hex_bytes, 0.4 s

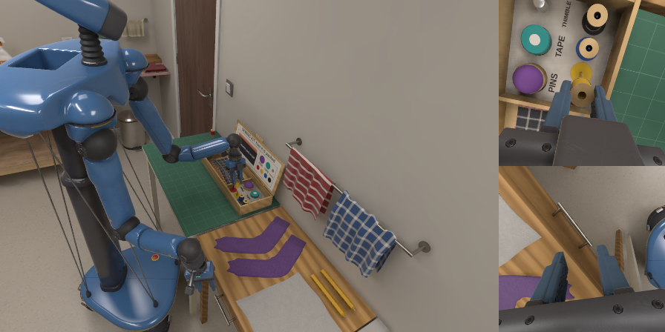R -54 1016 592, 26 97 1, -97 26 -3, 40. L 36 998 1188, 14 96 -22, -84 0 -55, 29. Base. Camera 1108, 6 60 80, 99 -10 0

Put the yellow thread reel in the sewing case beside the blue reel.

80080080080080080092883A806836800800800C02800800800
